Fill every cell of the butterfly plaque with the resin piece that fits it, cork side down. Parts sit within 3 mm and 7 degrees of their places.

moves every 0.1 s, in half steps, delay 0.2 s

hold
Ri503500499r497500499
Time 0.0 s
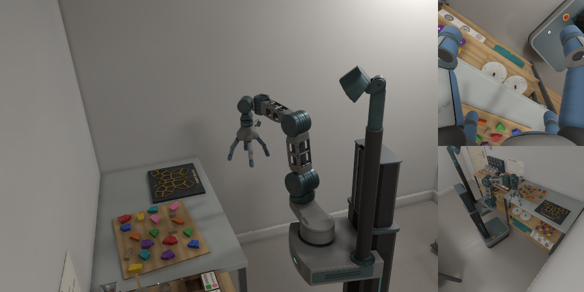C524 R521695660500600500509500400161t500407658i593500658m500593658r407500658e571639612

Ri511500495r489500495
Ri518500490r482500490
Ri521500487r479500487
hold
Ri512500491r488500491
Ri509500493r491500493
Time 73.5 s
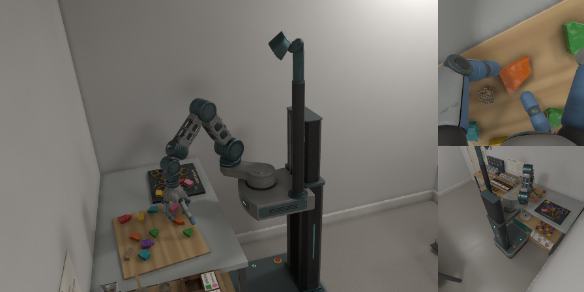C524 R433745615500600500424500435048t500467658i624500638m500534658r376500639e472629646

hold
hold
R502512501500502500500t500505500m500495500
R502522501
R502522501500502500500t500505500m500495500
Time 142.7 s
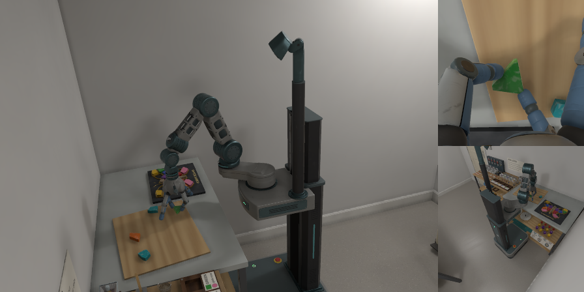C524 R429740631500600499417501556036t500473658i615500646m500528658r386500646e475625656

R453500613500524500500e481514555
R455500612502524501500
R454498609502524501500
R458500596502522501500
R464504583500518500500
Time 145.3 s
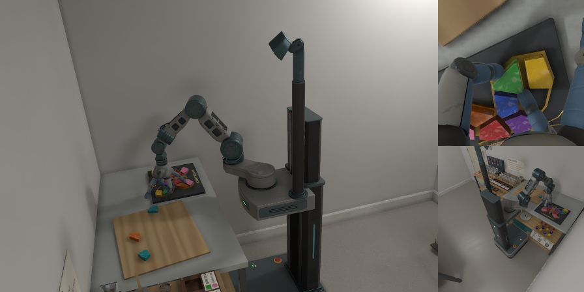C524 R409748680500600500442500581036t500473658i615500646m500528658r386500646e462634676

R500498500t500498500m500502500
R498494499t500496500m500505500
R498482499t500492500i503500498m500508500r497500498
R500470494500498500500t500494500i506500495m500506500r494500495
R500468476500490500500i507500494m500503500r493500494
R497476452500482500500i506500495r494500495
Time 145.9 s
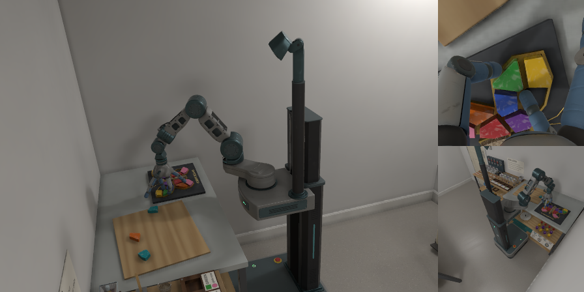C524 R409744679500600500442500581051t500465658i617500644m500535658r383500644e464632676

R495486424501472498500
R495496405501464498500i502500498
R493500390500458500500i501500499r498500499
R493500381498454499500e490506448
R494500377498452499500e487508446
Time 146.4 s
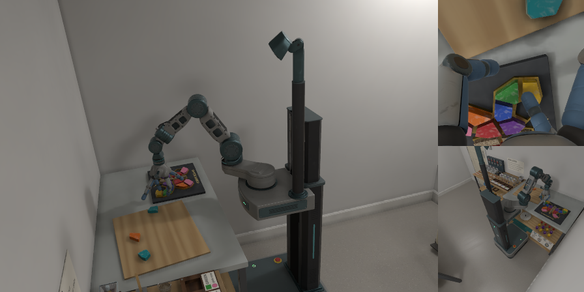C524 R408741662500600501424500566052t500465658i623500639m500536658r377500639e464631665

R494500377500452500500e486510440
R492500376499452502500
R494500377500452500500
R495500378500454500500
R494500377500454500500
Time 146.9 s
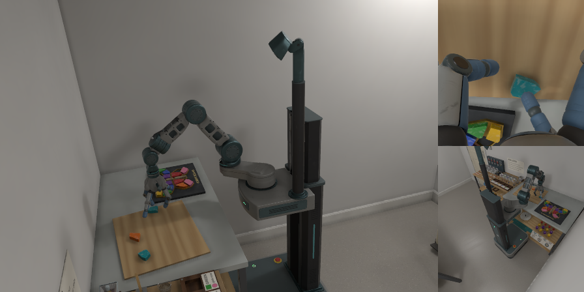C524 R407741629500600500404500527052t500465658i624500638m500536658r376500638e460633649

R492500376500452500500
R494500377497452500500
R494500377497452500500
R492500379499454502500
R492502379500454500500
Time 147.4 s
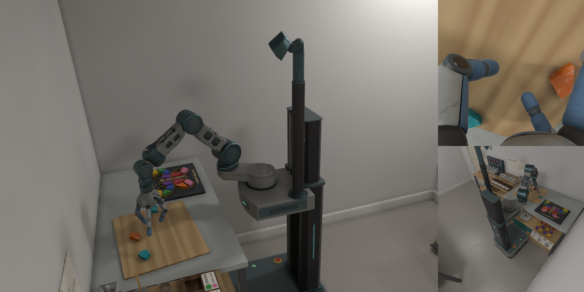C524 R405741594500600500402500479052t500465658i624500638m500536658r376500638e456639629

R494502380500454500500
R493502393499458502500
R494506410499466502500
R496514438500476500500
R498522460500484500500
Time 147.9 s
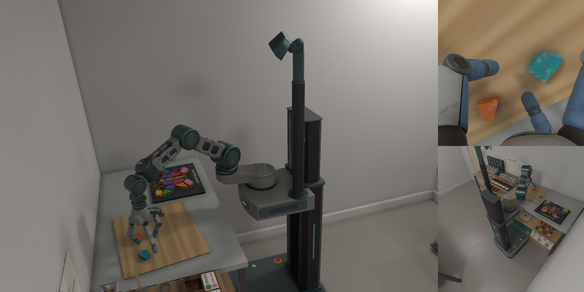C524 R404742564500600500418500443052t500465658i624500638m500536658r376500638e453649609

R498518475499490502500
R500510482499494502500
R499504489
hold
R499500502
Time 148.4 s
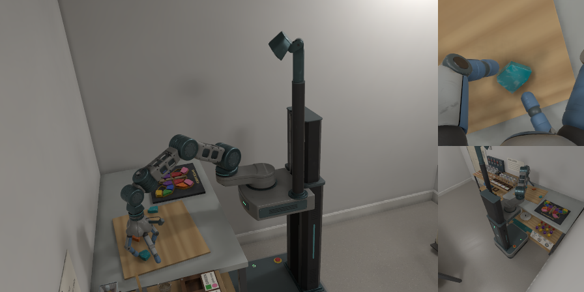C524 R403745557500600500423500436052t500465658i624500638m500536658r376500638e452654603

hold
hold
hold
R499512502500498500500t500506499m500494499
R500522503
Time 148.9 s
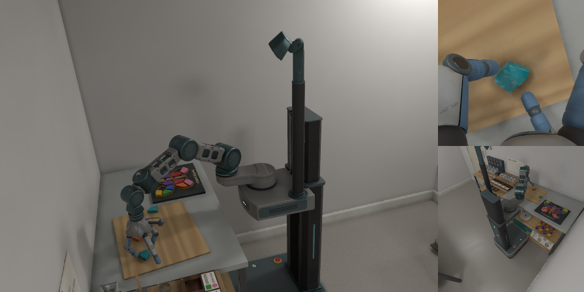C524 R403746557500600500423500436052t500465658i624500638m500535658r376500638e452654603

R499522502t500506500m500494500e496516505
R500514500t500505500m500495500e497512503
R502508501t500504500m500495500
Rt500505500m500495500
Rt500502499i499500501m500496498
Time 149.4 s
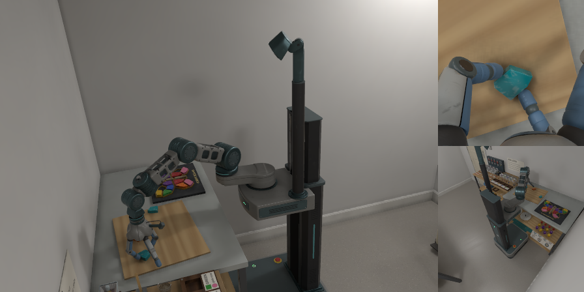C524 R403750557500600500424500435037t500473658i624500638m500528658r376500638e451657603

R500498500i495500504r503500502
R498486499i494500505r504500503
R499470504i494500505r505500504
R497460527r505500504
R496462555501500498500i496500503
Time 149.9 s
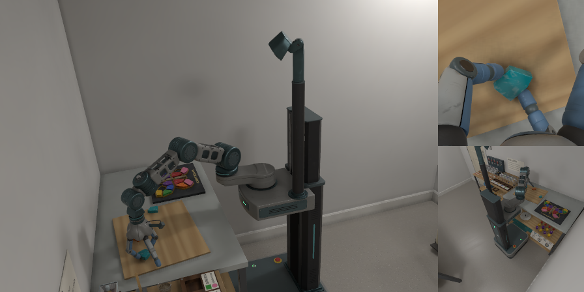C524 R403747557500600500424500435036t500473657i619500643m500528657r380500641e451655604

R494470583m500497499r504500503
R494478601503500497500
R492488615
R491496625503500497500
R490500630504502495500
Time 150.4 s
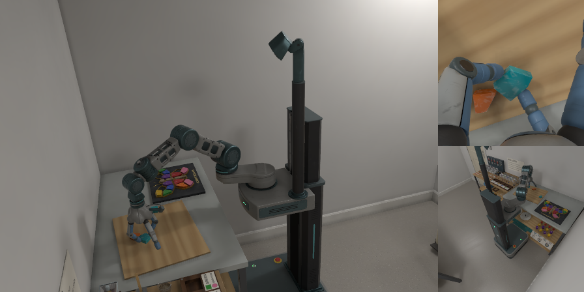C524 R401740579501600501424502435036t500473657i615500645m500528657r385500645e453645619

R490500630504502495500
R491500628
R491500628503500497500e502492576
R491498628504500495500
R491500628504500495500
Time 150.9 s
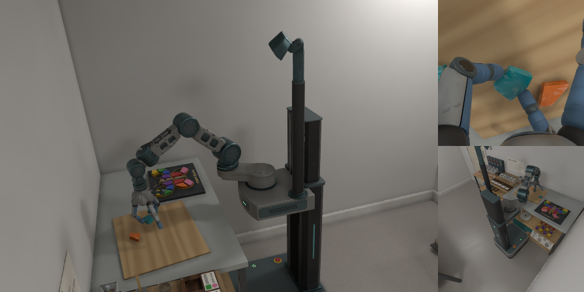C524 R399740614504600503424505436036t500473657i615500645m500528657r385500645e453640640

R491500628503502497500
R491498628503502497500
R490498630503500497500
R491500628504500495500
R491500628
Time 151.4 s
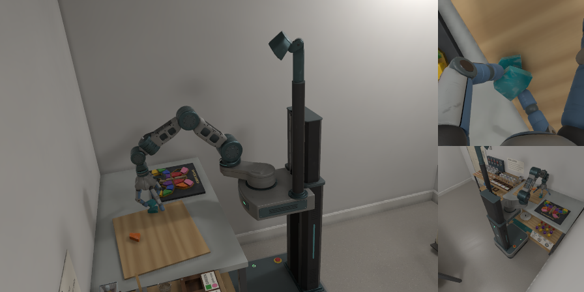C524 R396740648507600505424509436036t500473657i615500645m500528657r385500645e453639657

R491500628503502497500
R491500628504502498500
R490500627504500498500
R490500627504500498500
R493500629503502497500
